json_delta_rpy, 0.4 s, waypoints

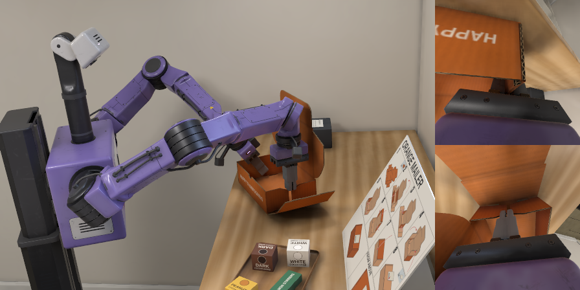R 595 -149 68, -1 0 -100, -99 -13 1, 3. L 566 70 33, 54 13 -83, -13 99 7, 16. Base. Camera 204 -1480 742, 14 92 -36, 98 -18 -10

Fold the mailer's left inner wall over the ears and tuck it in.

{"right": {"position": {"x": 0.6, "y": -1.0, "z": -17.1}, "rotation": {"roll": -0.1, "pitch": 1.3, "yaw": 0.1}, "grip": 0.08}, "left": {"position": {"x": 3.0, "y": 1.7, "z": -26.2}, "rotation": {"roll": 0.5, "pitch": 0.2, "yaw": 0.0}, "grip": 0.12}}
